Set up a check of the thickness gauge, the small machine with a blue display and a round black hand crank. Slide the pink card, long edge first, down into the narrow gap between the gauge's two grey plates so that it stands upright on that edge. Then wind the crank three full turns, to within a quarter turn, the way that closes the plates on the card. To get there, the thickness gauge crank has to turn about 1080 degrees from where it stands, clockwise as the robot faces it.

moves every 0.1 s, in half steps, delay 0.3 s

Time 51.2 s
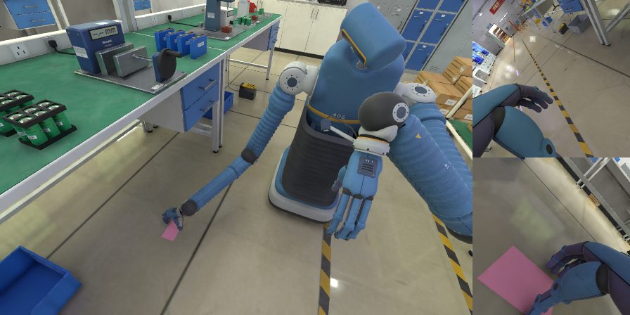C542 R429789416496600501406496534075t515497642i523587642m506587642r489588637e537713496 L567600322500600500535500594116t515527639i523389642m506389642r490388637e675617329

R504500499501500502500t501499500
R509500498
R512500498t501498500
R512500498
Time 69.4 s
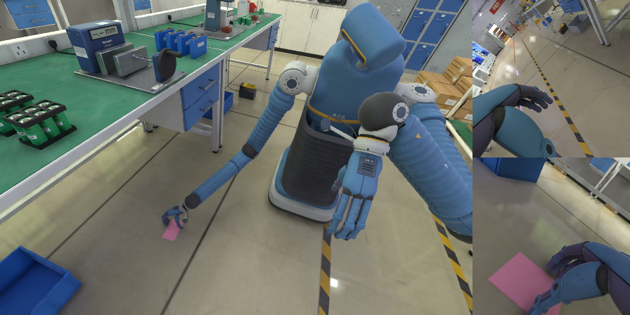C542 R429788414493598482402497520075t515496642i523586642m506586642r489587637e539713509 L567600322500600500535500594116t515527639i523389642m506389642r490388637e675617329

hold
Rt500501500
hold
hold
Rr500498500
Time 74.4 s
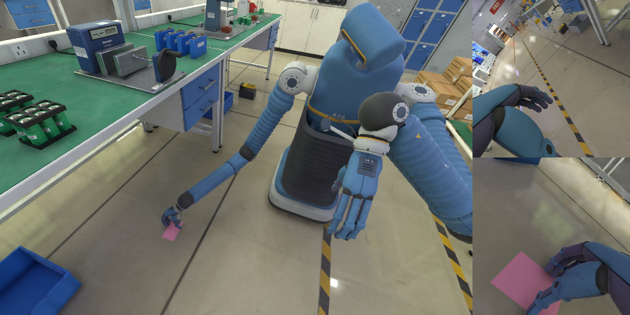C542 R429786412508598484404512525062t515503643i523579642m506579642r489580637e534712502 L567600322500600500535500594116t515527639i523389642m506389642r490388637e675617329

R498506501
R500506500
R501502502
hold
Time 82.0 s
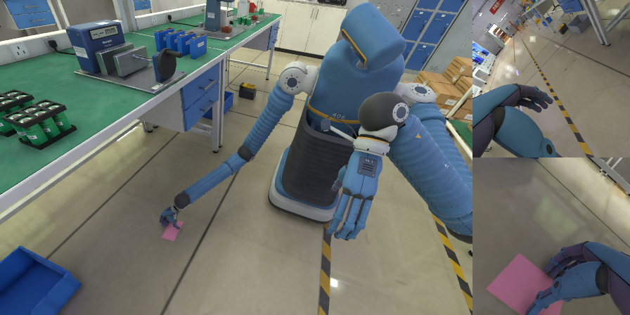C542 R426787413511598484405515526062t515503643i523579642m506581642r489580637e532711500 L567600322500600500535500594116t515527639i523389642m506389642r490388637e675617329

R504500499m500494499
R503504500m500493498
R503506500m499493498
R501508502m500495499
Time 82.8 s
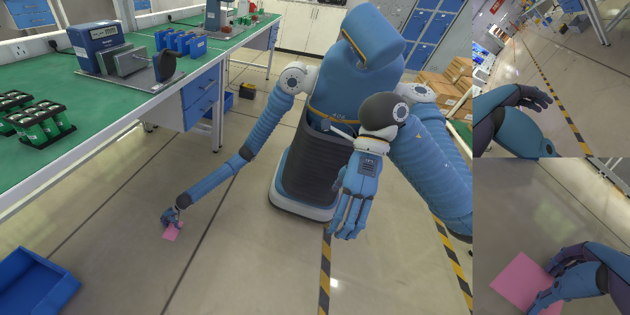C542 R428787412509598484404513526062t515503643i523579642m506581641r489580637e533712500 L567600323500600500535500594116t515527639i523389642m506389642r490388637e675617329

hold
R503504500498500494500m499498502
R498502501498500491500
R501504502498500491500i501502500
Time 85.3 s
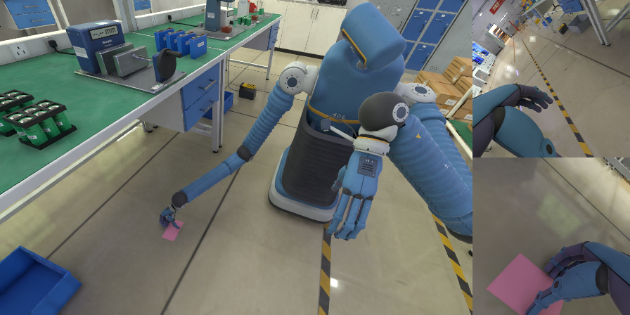C542 R426787412517597483405521525060t515503643i523579642m506577642r489580637e530711499 L567600323500600500535500594116t515527639i523389642m506389642r490388637e675617329

Ri499501500m500511503
hold
Rm500512503
R501504502500500497500m500513503
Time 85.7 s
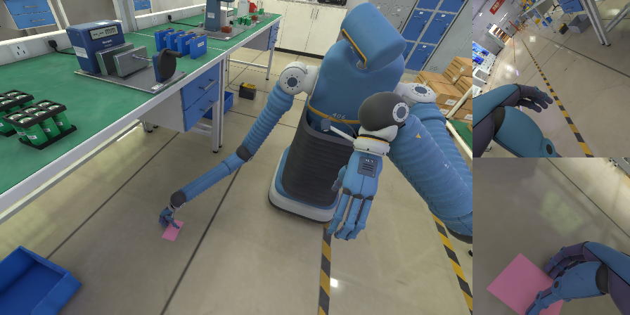C542 R426787412519596482406524525060t515503643i524579642m506577641r489580637e529710498 L567600322500600500535500594116t515527639i523389642m506389642r490388637e675617329

R501504502499500496500
R500504503498500494500m500514504
R500504503498500494500
R500504503m501515504
hold
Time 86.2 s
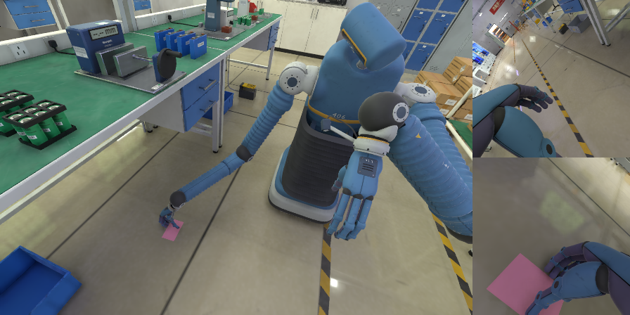C542 R426787412520596482406525525060t515503643i523579642m506577641r489580637e529710498 L567600322500600500535500594116t515527639i523389642m506389642r490388637e675617329

Rm501516503
hold
R498504501499500496500m501517504
R497504503499500493500
R497504503m501518504
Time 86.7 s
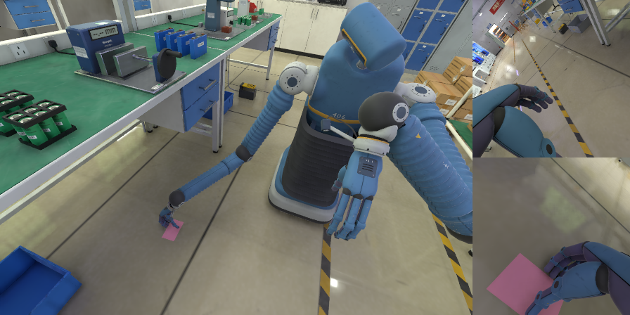C542 R426787412522596481407527525060t515503643i523579642m506577642r489580637e528710498 L567600323500600500535500594116t515527639i523389642m506389642r490388637e675617329

hold
R500504503499500498500m501519504
Ri500502501m501520504
hold
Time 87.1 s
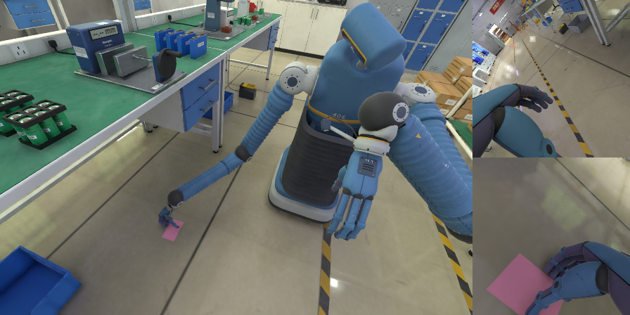C542 R426786412525595481408529525060t515503643i523579642m506577642r489580637e527709497 L567600323500600500535500594116t515527639i523389642m506389642r490388637e675617329

R497504503499500496500m500521504
R495504504498500494500m500521503
Re486496499
R498504504497498497500i501503500m501522503
hold
Rm501523503
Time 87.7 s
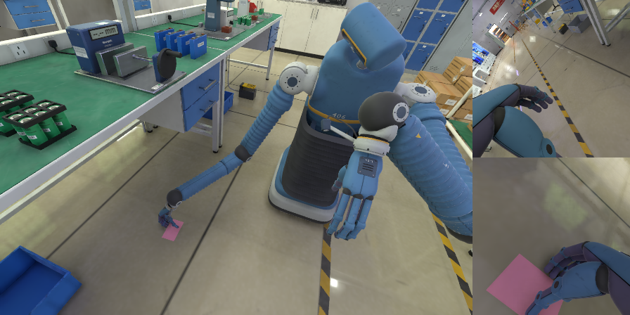C542 R425786413526594480408531525060t515503643i523578642m506577642r489580637e527709497 L567600323500600500535500594116t515527639i523389642m506389642r490388637e675617329

hold
R497504503499500496500i500503500m500523503
R494504502498500494500m500524503
hold
hold
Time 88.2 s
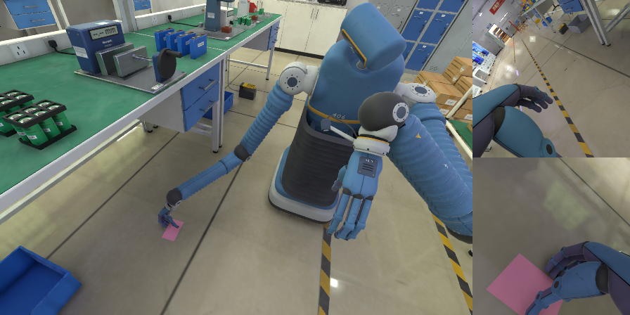C542 R425786413527594480408532525061t515503643i523579642m506578642r489580637e526709498 L567600323500600500535500594116t515527639i523389642m506389642r490388637e675617329

Rm500525503
hold
Rm501526503
R497504503499500496500
R495504504499500493500
R495504504m501526503
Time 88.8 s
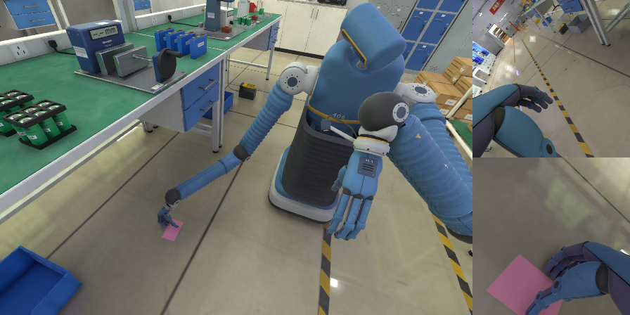C542 R425786413529593479409534525061t515503643i523580642m506578642r489580637e525709497 L567600323500600500535500594116t515527639i523389642m506389642r490388637e675617329

hold
Rm500526503
Ri500501501
hold
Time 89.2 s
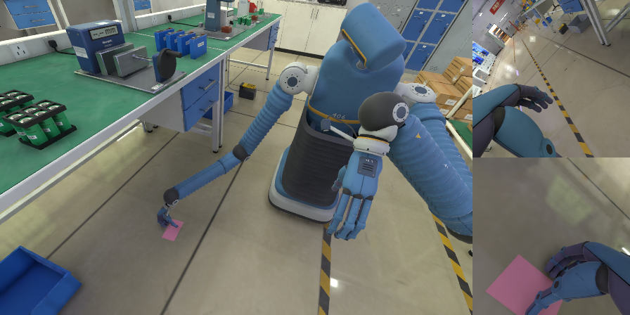C542 R424786413532592479410537525062t515503643i523580642m506579642r489580637e523708496 L567600323500600500535500594116t515527639i523389642m506389642r490388637e675617329

R498506504497498497500m501526503
R495506504498498494500
R495506504498500494500
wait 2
R500498503t500497499i500506499m501531501r500504500
R500492503t500496499i500508500m501532501r500505500
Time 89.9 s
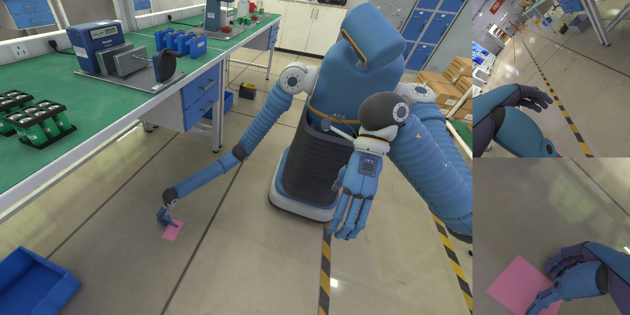C542 R424785413534592478411539524061t515503643i523579643m506579642r489580637e522708496 L567600323500600500535500594116t515527639i523389642m506389642r490388637e675617329

R501492502503500500500i500505499m500531500r500504500
R502498499507500505500i501500500
R505500496515500508500i500498500m500519501
R508500494520500512500m500513501
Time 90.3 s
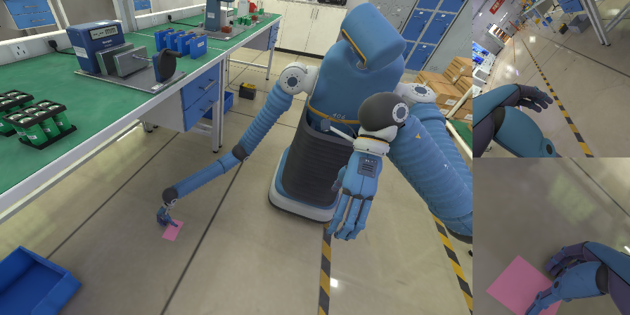C542 R424784413534591478411539525070t515501643i523584642m506588642r489583637e523708496 L567600322500600500535500594116t515527639i523389642m506389642r490388637e675617329

R511500491526502515500m500509501
R514502488528502515500m499503501
R514498486530502517500m499499501
R511496485531500518500m499487500
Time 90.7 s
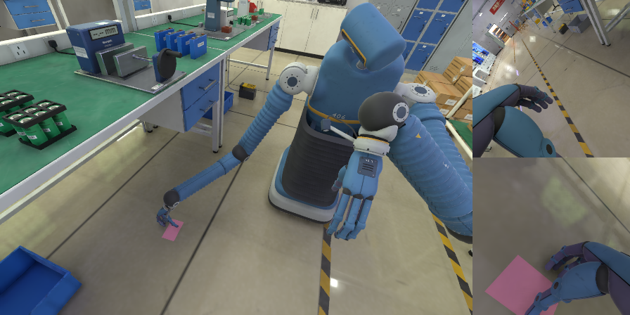C542 R425784412528595487409531528078t515500643i523584642m507601643r489585637e523708495 L567600322500600500535500594116t515527639i523389642m506389642r490388637e675617328

R513496487529500520500m500482499
R511498488528502518500m500484498
R511502491522502513500m500491499 L501498502
R508504494516500510500m500496499
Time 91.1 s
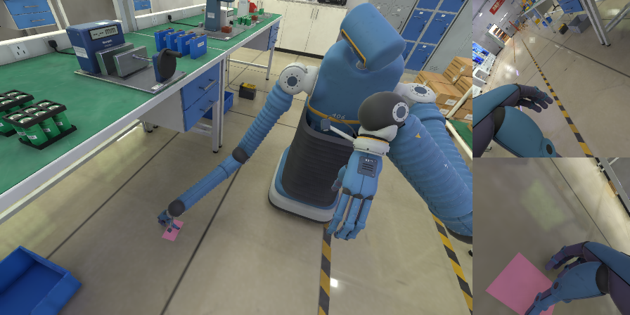C542 R426785411516598508407512534078t515500643i523584642m506601644r489585637e523707490 L567600323500600500535500594116t515527639i523389642m506389642r490388637e675617328

R503508497509500505500
R502510499
R501506502
R501500502
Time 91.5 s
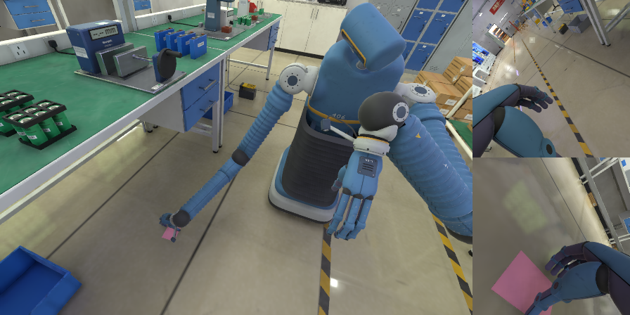C542 R428786410506597524407497536070t515500643i523584642m506585642r489585637e522707484 L567600323500600500535500594116t515527639i523389642m506389642r490388637e675617329

hold
hold
R500500500
R500504500
R501506502
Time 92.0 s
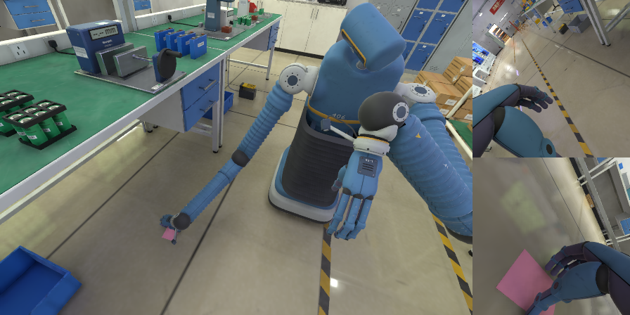C542 R428788410505597525407496536069t515500643i523584642m506584642r489585637e522707483 L567600323500600500535500594116t515527639i523389642m506389642r490388637e675617329

R501506502
R501510502t500499500
R501516502
R503520503
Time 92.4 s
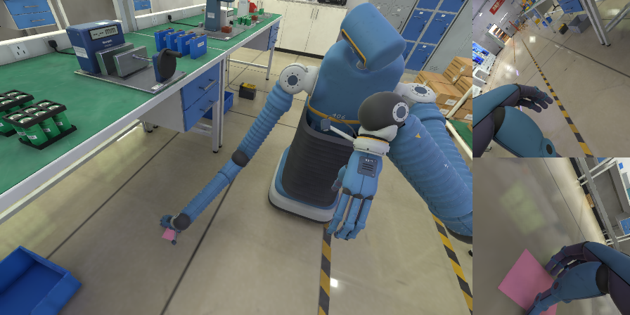C542 R428789409505597525407496536070t515499643i523584642m506584642r489585637e522706482 L567600323500600500535500594116t515527639i523389642m506389642r490388637e675617329

R505524503i502501501
R505528503
R505530503t503502501i503503502
hold
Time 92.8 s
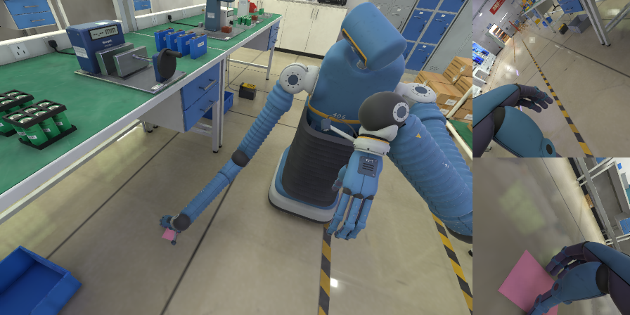C542 R427789409504597525407495536071t513497642i521582641m506584642r489585637e522706482 L567600323500600500535500594116t515527639i523389642m506389642r490388637e675617329

Rt505503501i504504503
Rt506504501i505505503
hold
Rt507505501i506506503
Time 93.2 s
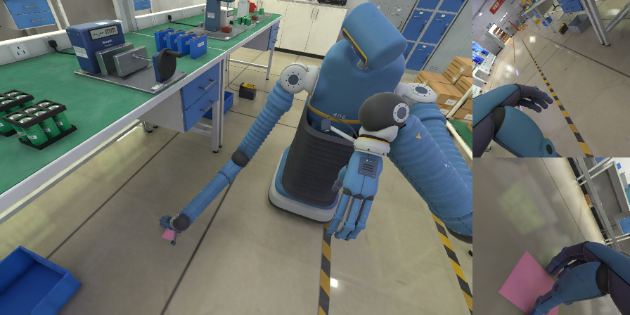C542 R427789409504597525407494537071t512496642i520581641m506584642r489585637e522706481 L567601323500600500535500594116t515527639i523389642m506389642r490388637e675617329

R507524505i506506503
R507518505t507505501i507507503
R505512503t507504501
R504506502t506504501i506506502
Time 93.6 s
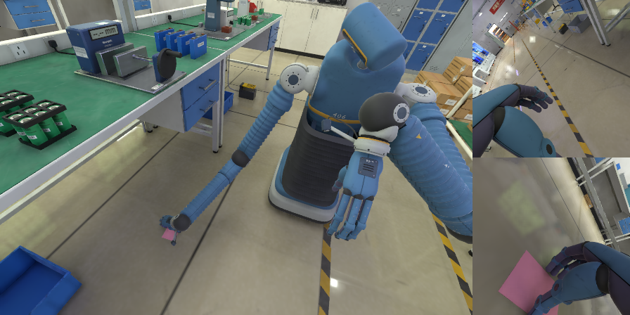C542 R427789409504597525407494537070t513497642i521582641m506584642r489585637e522706481 L567600323500600500535500594116t515527639i523389642m506389642r490388637e675617329

R501498502
R500490500t502503501i502500501m500498500r500498500
R496488501496498495500t499505501i499494499m500495500r500495500
R494488502489498493500t497505500i497489498m500492500r500491500
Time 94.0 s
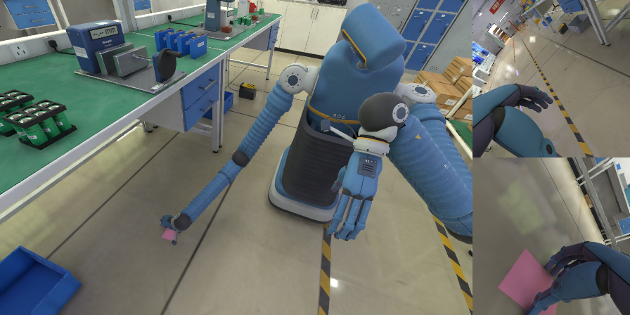C542 R428788410504597526407494536069t517500643i524584643m506584642r489585637e523707482 L567600322500600500535500594116t515527639i523389642m506389642r490388637e675617329

R491488505484498490500t497504500i497493499m500494500r500494500
R487488506478498487500t498504500i499494500m500495500r500495500
R482484507473498483500t499501500i499500500m500499500r500496500
R482484507469498482500t500507501i500496499m500498500
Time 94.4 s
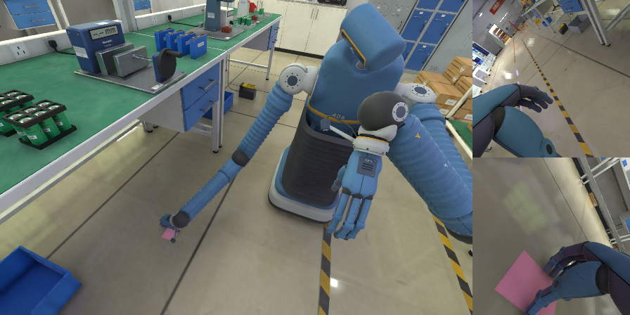C542 R427787409508598521407500536057t516505644i524577642m506578642r489578638e522707484 L566600323500600500535500594116t515527639i523389642m506389642r490388637e675617328

R482484507469496482500t500501500i500498500r500499500e488496523
R481486508470496483500t500502500i500499500m500499500r500499500
R482486507474498485500t500507501i500496500m500497500
R485492504478498487500t500501500i500499500m501500500
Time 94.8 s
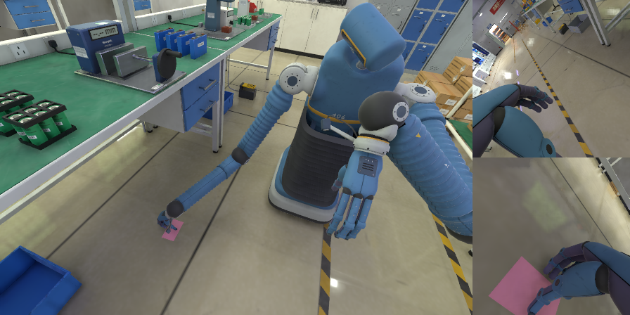C542 R424785409520598502407518532049t515510644i523574642m506575642r490573638e522707488 L567600323500600500535500594116t515527639i523389642m506389642r490388637e675617328

R493504504486500493500t500499500m500499500
R497512503495500497500 L503498500
R501510502499500498500m500499500
hold
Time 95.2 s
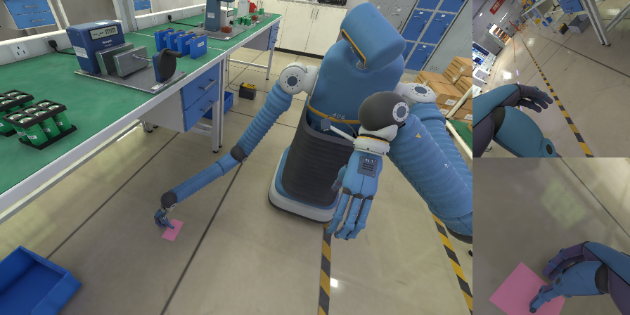C542 R421783409530594485409533526043t515514645i523571642m506573642r490573637e520706492 L567600323500600500535500594116t515527639i523389642m506389642r490388637e675617329

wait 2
Lt506497502i500497499m500499500
Lt535475504i501485495m500489500r500496500
Lt566437492i503466483m499470496r498484497
Lt565402468i503464479m499456489r496470491
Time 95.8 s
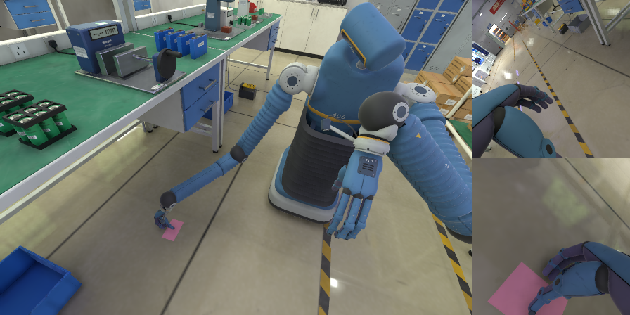C542 R421785410531594484410534526046t515511644i523571642m506572642r490573637e520706492 L567600323500600500535500594116t515527639i523389642m506389642r490388637e675617329

Lt524388447i503469478m498455479r494461481
Lt486415454i501484486m499475484r494468480
Li501490490m499487488r496481485
Lt485485493i500496495m500494493r498492492
